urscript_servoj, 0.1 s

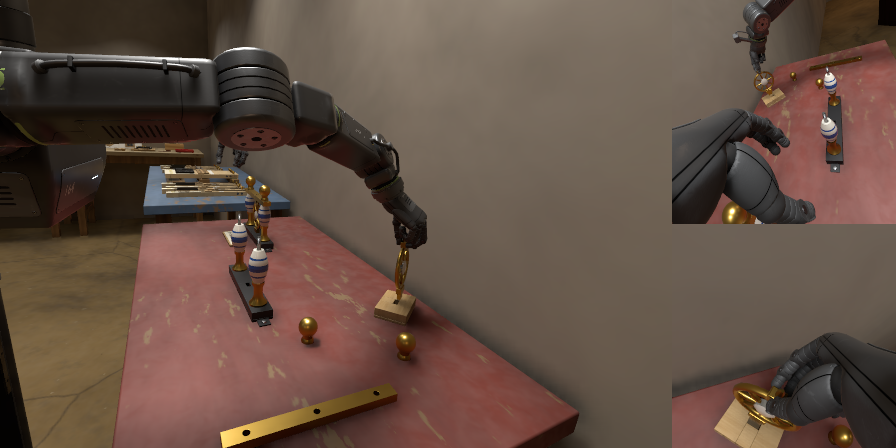R joints 98 10 -117 55 80 -58 101, 713 -72 167, 10 31 -94, 75 -65 -13, 7, tips 12 29 105, 19 49 103, 4 49 101, -9 34 55, -18 32 50. L joints 60 97 -51 112 130 -73 -30, 370 352 277, -22 -20 -95, -66 75 -1, 58, tips 12 -4 104, 20 -74 105, 5 -74 105, -8 -34 56, -18 -33 50. Torso joints 720. Camera 336 -674 386, 33 91 -27, 94 -32 7
servoj([1.7148, 0.1703, -2.0342, 0.9556, 1.3906, -1.0162, 1.7714]) # right
rq_move(232) # right
set_thumb([0.012, 0.029, 0.105]) # right
set_index([0.019, 0.049, 0.103]) # right
set_middle([0.004, 0.049, 0.101]) # right
set_ring([-0.009, 0.034, 0.055]) # right
set_little([-0.018, 0.032, 0.050]) # right
servoj([1.0498, 1.7013, -0.8946, 1.9492, 2.2721, -1.2786, -0.5180]) # left
rq_move(72) # left
set_thumb([0.012, -0.004, 0.104]) # left
set_index([0.020, -0.074, 0.105]) # left
set_middle([0.005, -0.074, 0.105]) # left
set_ring([-0.008, -0.034, 0.056]) # left
set_little([-0.018, -0.033, 0.050]) # left
set_torso([0.720])

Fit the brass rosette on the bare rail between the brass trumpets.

servoj([1.7621, 0.1767, -2.0344, 0.9697, 1.4286, -1.0425, 1.7510]) # right
rq_move(255) # right
set_thumb([0.012, 0.042, 0.101]) # right
set_index([0.018, 0.043, 0.101]) # right
set_middle([0.004, 0.045, 0.098]) # right
set_ring([-0.009, 0.034, 0.056]) # right
set_little([-0.017, 0.032, 0.049]) # right
rq_move(71) # left
set_thumb([0.013, -0.004, 0.104]) # left
set_middle([0.004, -0.074, 0.105]) # left
set_ring([-0.008, -0.034, 0.055]) # left
set_little([-0.018, -0.032, 0.050]) # left
